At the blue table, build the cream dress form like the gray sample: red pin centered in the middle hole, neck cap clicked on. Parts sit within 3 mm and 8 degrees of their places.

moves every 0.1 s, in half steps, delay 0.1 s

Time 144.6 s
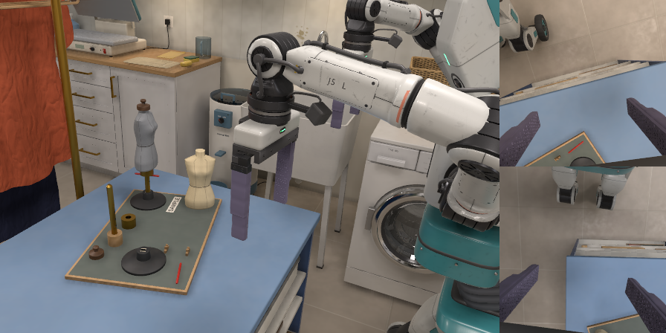C525 R569586507500600500447500415128e629534550 L512597404500600500447500415128e575543365

hold
R500494500 L500494500
R500482500e500482500 L500482500e500482500
R500466500e500464500 L500466500e500464500
R500454500e500456500 L500454500e500456502
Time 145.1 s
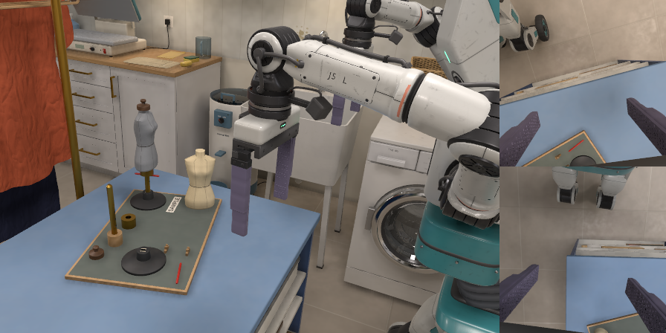C525 R569583507500600500447500415128e629532550 L512594404500600500447500415128e575541365

R500450500e500458498 L500452500e500456502
R500454500e500458498 L500454500e500458502
R500460500e500460500 L500460500e500460500
R500470500e499462504 L500468500e500462498
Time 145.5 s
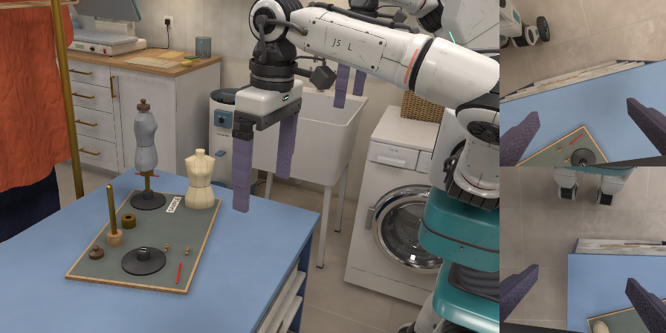C525 R569573507500600500447500415128e629523549 L512583404500600500447500415128e575531366

R500484500e499472504 L500482500e499474496
L500496500
hold
hold
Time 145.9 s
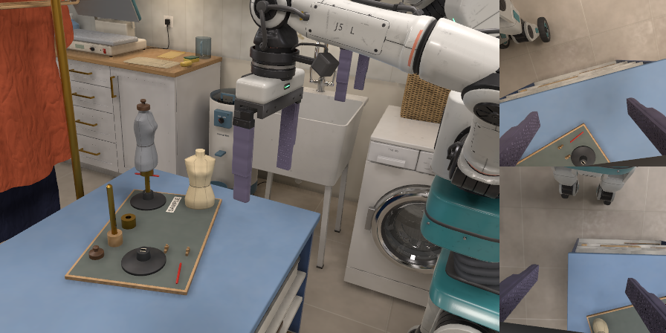C525 R569570507500600500447500415128e629517550 L512580404500600500447500415128e575526365

L500498500
hold
B501500496
B504500486
B508500474
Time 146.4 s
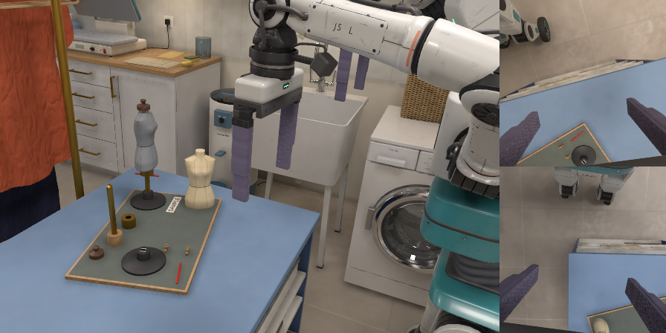C525 R569570508500600500446500416128e629517550 L511580405500600500446500416128e575526365

R499500504 B511500462
L497500504 B514499452
L499500504 B517499442
R502500502 B519499435
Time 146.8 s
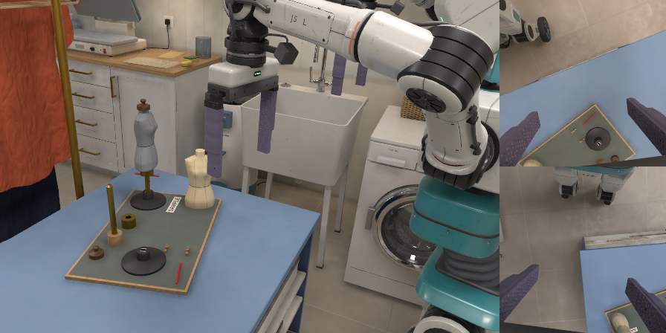C525 R571570521500600500436500423128e635517555 L501580426500600500436500423128e561526377

B520499430
L500500502 B521498426
B522498424
B522499425
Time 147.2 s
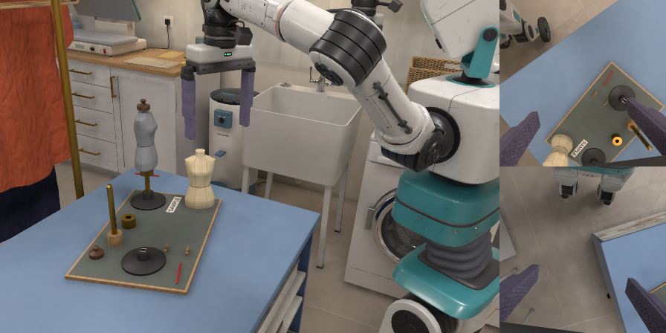C525 R579570543500600500421500439128e649517561 L490580466500600500421500439128e538526403

B521499429
B519499434
B517499440
L500498498 B514499448
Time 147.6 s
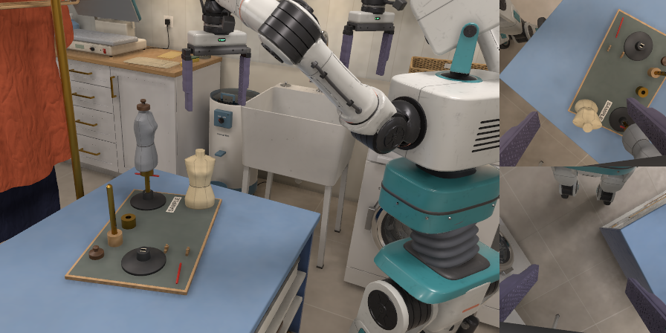C525 R591570562500600500410500457128e663517565 L487580506500600500410500457128e520526435

B512499458
B509499469
L499500496 B505500482
R498500498 B502500493
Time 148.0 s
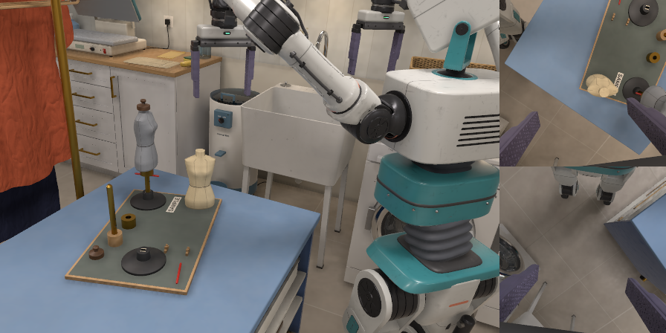C525 R600570571500600500405500468128e673517565 L490580528500600500405500468128e514526456

hold
hold
R500500502
hold
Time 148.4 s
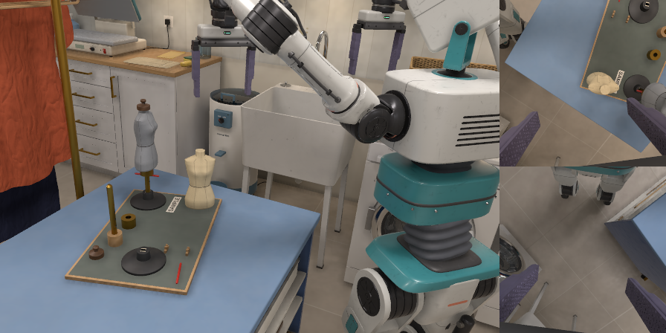C525 R600570571500600500405500469128e673517565 L490580528500600500405500469128e513526458

hold
L498502498500498500460
L490506490500492500460
L475512481500484500460
L456524465500470500460
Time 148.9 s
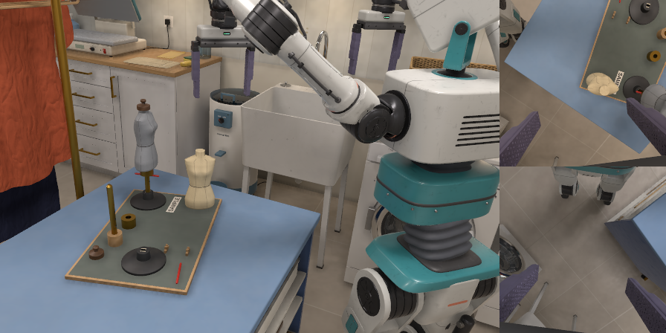C525 R600570571500600500405500469128e673517565 L489581527500600500406500466116e513526457

L438534449500458500460
L426540439500450500466e496524469
L420544431500444500500e497520473
L416544429498442500500e496520477
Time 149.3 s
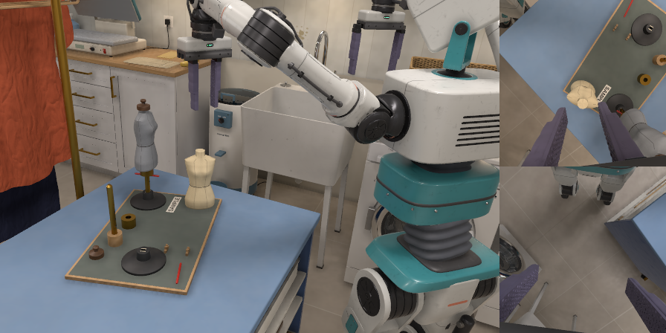C525 R600570571500600500405500469128e673517565 L476588517500600501420501440044e512531451

L416544431498442502500e495518485
L416546431498444502500e494518491
L416546431500444502500e488520498
L416544431500442502500e485522503
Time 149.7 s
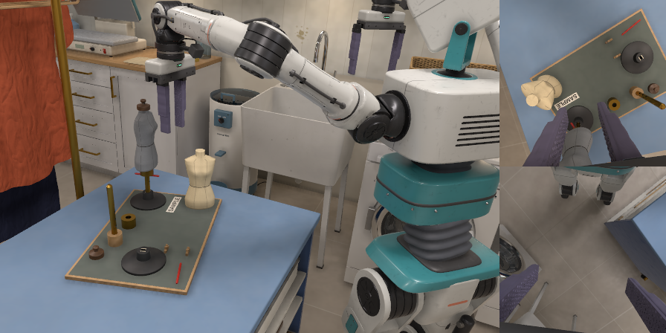C525 R600570571500600500405500469128e673517565 L458598501501600501453501412044e510536447

L416544431498442502500e479526512
L416544431498444502500e476532520
L419544433500446502500e471538525
L431536444500452502500e472538527
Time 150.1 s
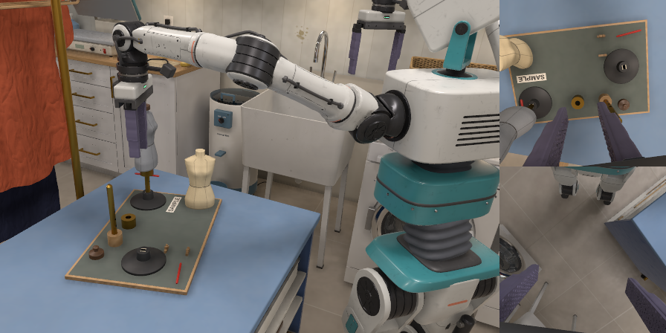C525 R600570571500600500405500469128e673517565 L440608486501600500495500400044e505543450

L445528457498462502500e475534532
L463518472498476502500
L479510484500486502500
L487504491500492502500
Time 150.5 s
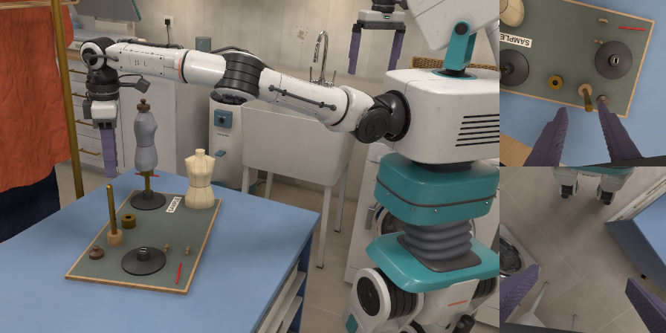C525 R600570571500600500405500469128e673517565 L428614476501600500525500403044e500550456

L493502497
hold
hold
hold
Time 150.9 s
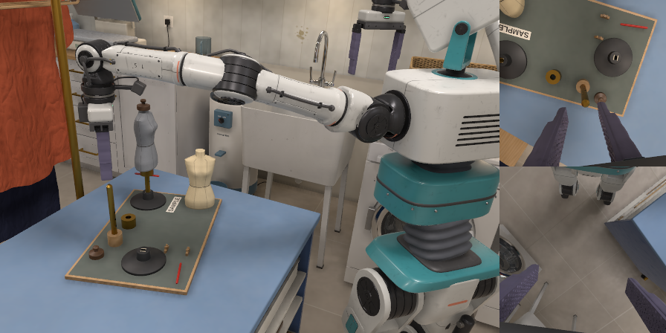C525 R600570571500600500405500469128e673517565 L426615474500600500528500404044e499552457

hold
hold
Le503488507
Le501480515
Le503480515
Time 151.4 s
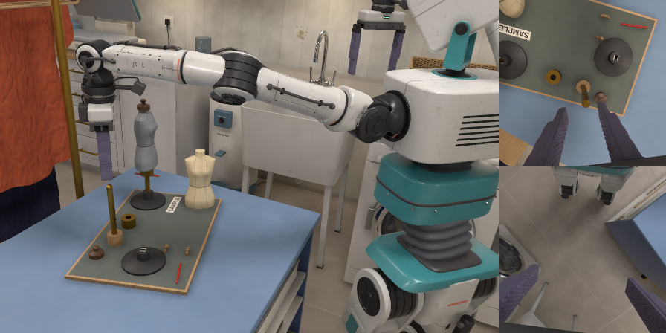C525 R600570571500600500405500469128e673517565 L426615474500600500528500404044e499551458

hold
hold
hold
L503514496502500498500
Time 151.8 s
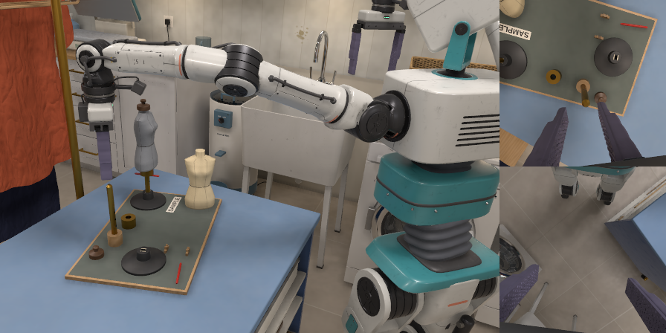C525 R600570571500600500405500469128e673517565 L426615474500600500528500404044e500548460

L507528493504498499500
L507544493
L503554496502500500500
L502558500
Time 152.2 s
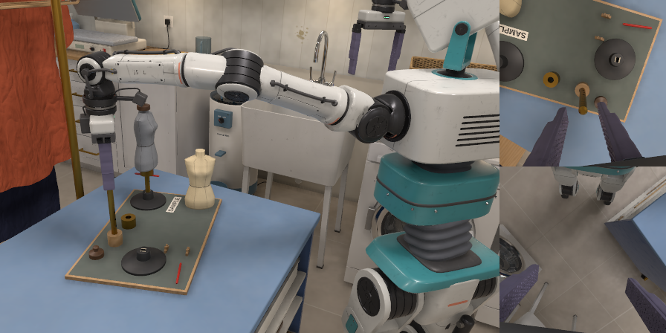C525 R600570571500600500405500469128e673517565 L427622473500600502529502404044e500550456

L502556502e496514497
L500542500
L500528500
L500516500
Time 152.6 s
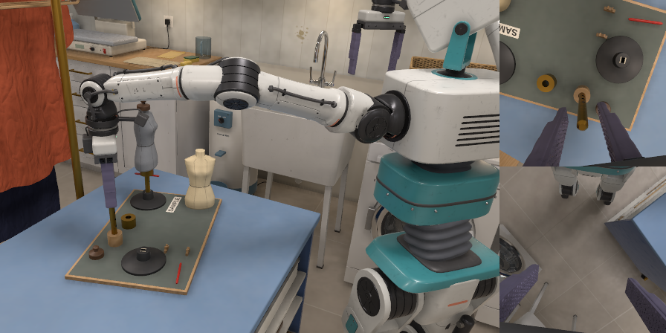C525 R600570571500600500405500469128e673517565 L427633474500600502528502404044e499553455

L500510500
hold
hold
L498498500500500500460
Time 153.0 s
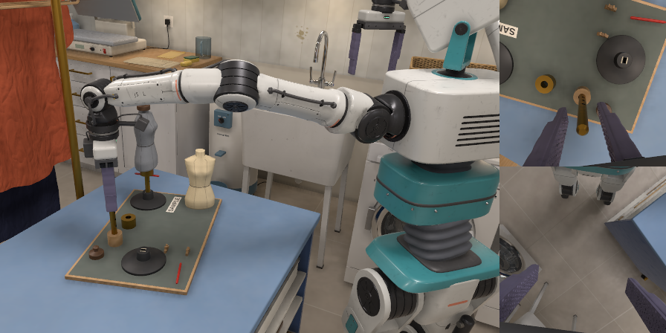C525 R600570571500600500405500469128e673517565 L428635474500600502528502404044e499554455

L498498500500500500460
L500500500500500500460
hold
L500500500500500500465
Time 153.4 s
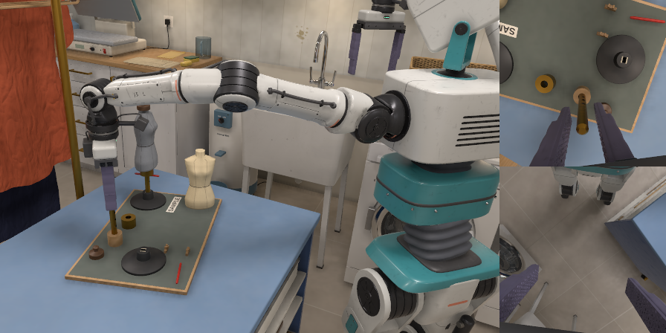C525 R600570571500600500405500469128e673517565 L427635474500600502528502404023e499555455

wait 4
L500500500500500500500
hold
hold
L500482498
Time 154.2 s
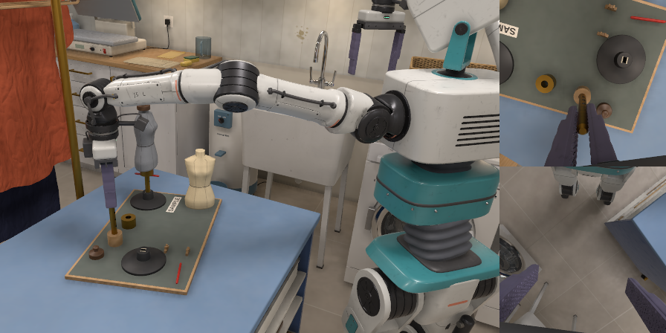C525 R600570571500600500405500469128e673517565 L427635474500600503528503404013e499555455

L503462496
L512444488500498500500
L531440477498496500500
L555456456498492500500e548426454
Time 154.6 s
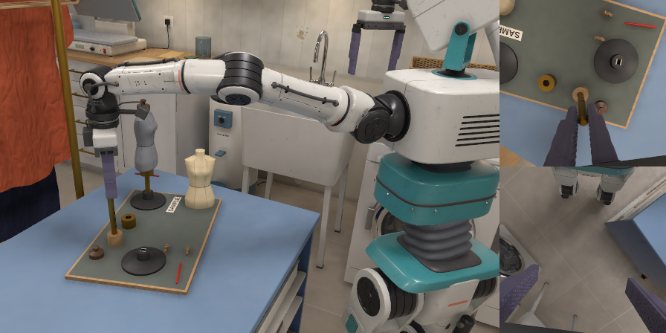C525 R600570571500600500405500469128e673517565 L429626472500600503529502404015e501550453

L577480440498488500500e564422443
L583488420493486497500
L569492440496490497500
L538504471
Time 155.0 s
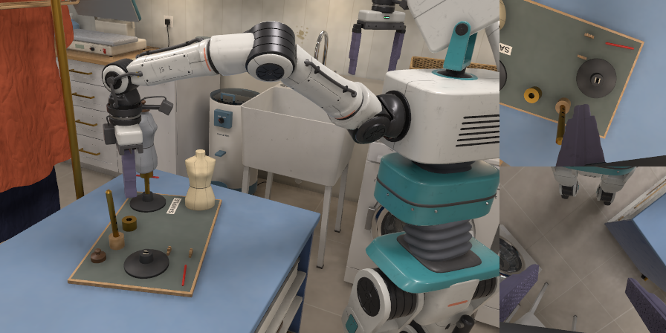C525 R600569570500600500405500469128e673517565 L445621459500600501537501407000e513535442

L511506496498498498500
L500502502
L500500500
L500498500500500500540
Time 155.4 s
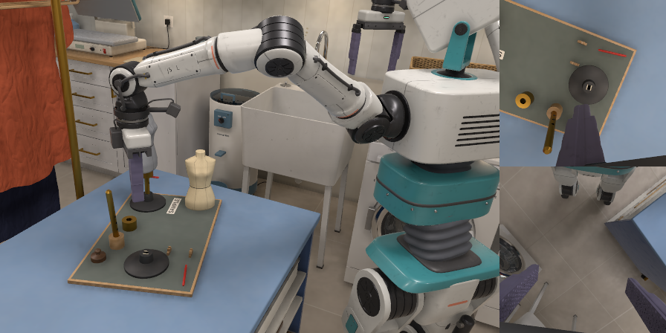C525 R600570571500600500405500469128e673517565 L447622458500600500539500408000e517532440

L489494506500502500540
L475488513500504500540
L457480522500506500537
L441472533500510500500
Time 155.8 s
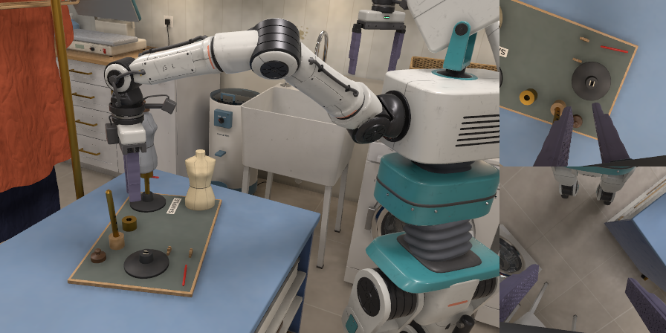C525 R600570571500600500405500469128e673517565 L444620460500600500537500407040e515534441

L439472533500510500500
L448476529500508502500
L461482521500506502500
L477488512
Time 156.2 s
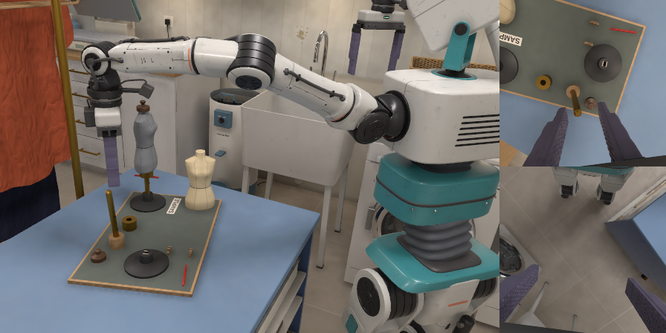C525 R600570571500600500405500469128e673517565 L431614466500600500530500405044e506542450

L487494506500502500500
L493496505
L498500502
hold
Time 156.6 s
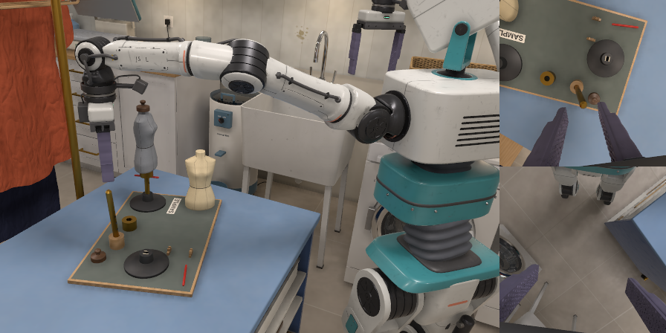C525 R600570571500600500405500469128e673517565 L429613468501600500529500404044e503545455

hold
hold
L498512500506500501500
L498528500512500500500
L498548498516500499500
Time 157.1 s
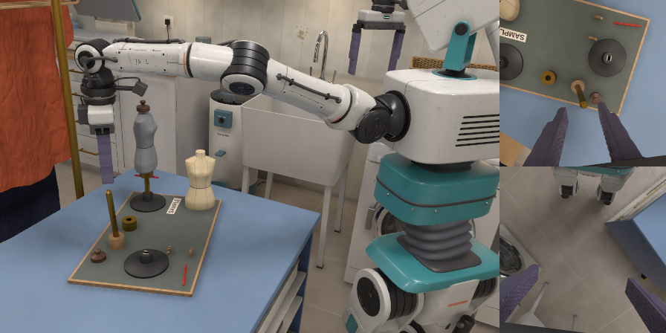C525 R600570571500600500405500469128e673517565 L429614467500600503529503404044e503545454

L498560500517500497500
L499564504511502498500e496526491
L501564506
L503550507
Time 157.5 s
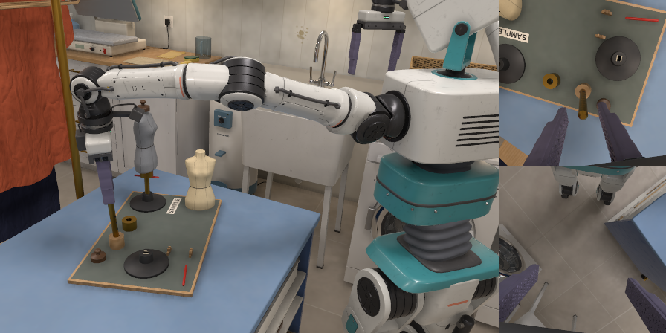C525 R600570571500600500405500469128e673517565 L428627468501599513528512405044e502552449

L501536506
L500520502
L500512502
hold
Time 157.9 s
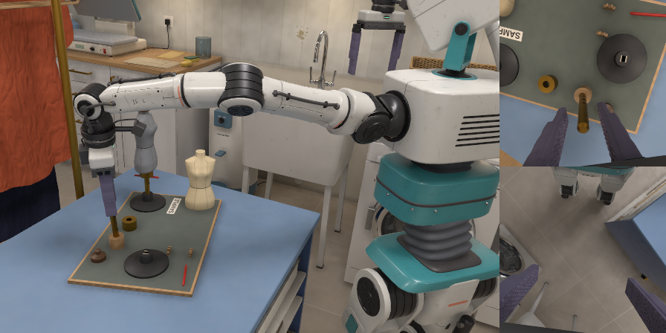C525 R600570571500600500405500469128e673517565 L429634469501599513528512405044e501555449

hold
L500500498500498500460
L500500498500498500460
L500500500500500500460
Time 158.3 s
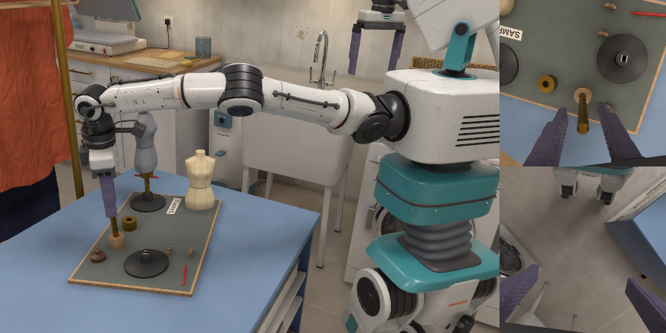C525 R600570571500600500405500469128e673517565 L429635469501599513529512405044e501555449

hold
L500500500500500500460
L500500500500500500480
hold
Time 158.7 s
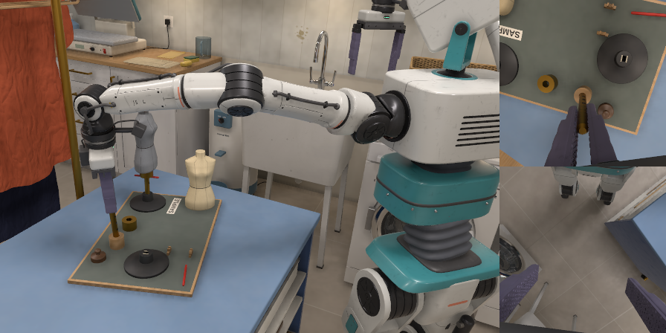C525 R600570571500600500405500469128e673517565 L429635469501599513529512405013e501555449

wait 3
L500486498
L501472496
L499458496
L499450494
L499456494
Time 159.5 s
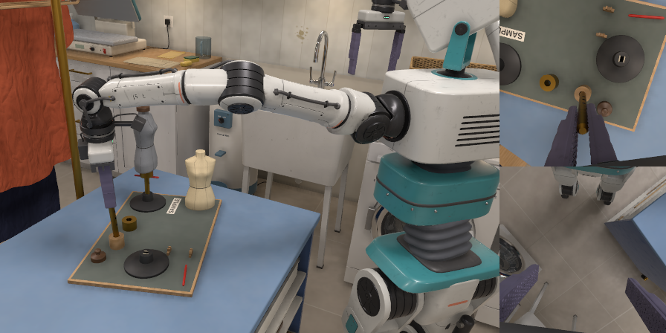C525 R600570571500600500405500469128e673517565 L429630468501599513529512405013e502553449

L499470496
L500486500
L500494500
hold
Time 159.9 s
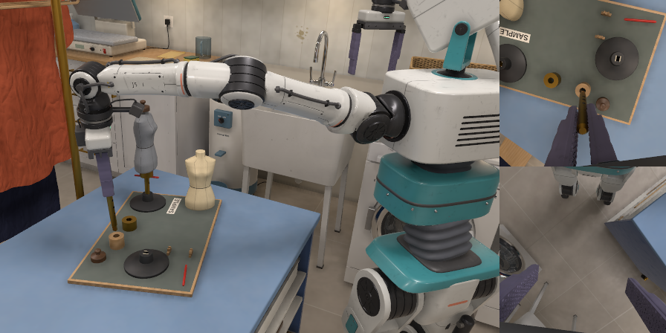C525 R600570571500600500405500469128e673517565 L428623467501599513529512405013e502551449

hold
L514496492498498502500
L532492482496494501500
L559488467492488500500e550432461
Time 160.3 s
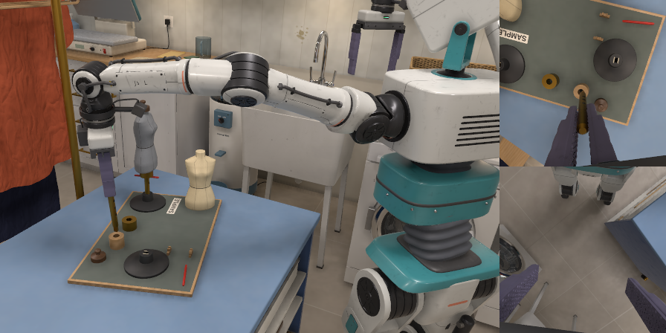C525 R599570571500600500405500469128e673517565 L430623466501599511530510405013e503549448

L580490456488484500500e564418462
L584494455488482500500
L574498463490486498500
L547506477493492497500
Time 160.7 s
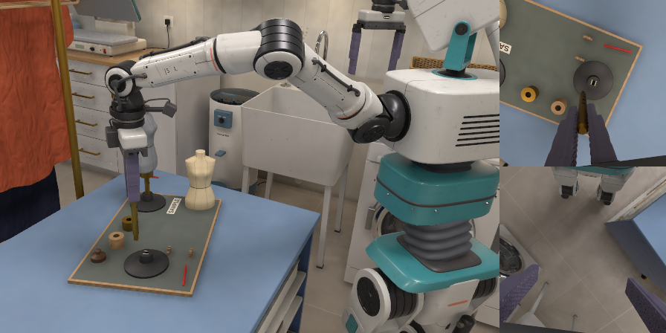C525 R600570571500600500405500469128e673517565 L447621457498600503541503409013e516534439

L523512488496496497500
L507512495
L502506498
L500502500
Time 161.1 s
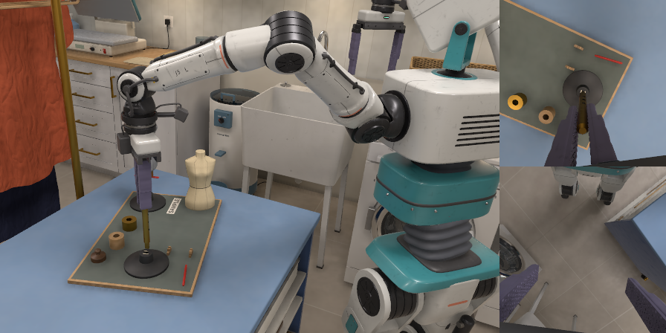C525 R600570571500600500405500469128e673517565 L451623455500600501544501410013e520530438

hold
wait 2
L500500502
L498504502498500502500
L496508499
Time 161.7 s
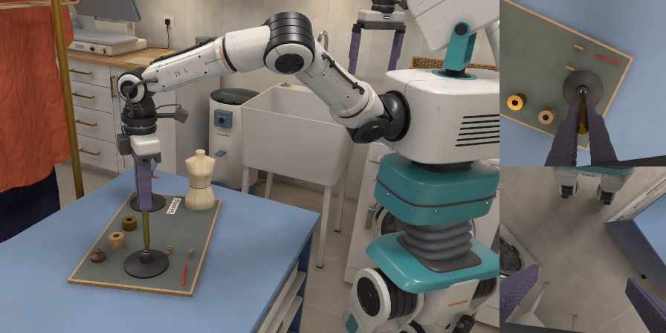C525 R600570571500600500405500469128e673517565 L451624455500600501544501410013e520530438

L496508499500502500500
L498508500
L500508500
L500508500498500500500
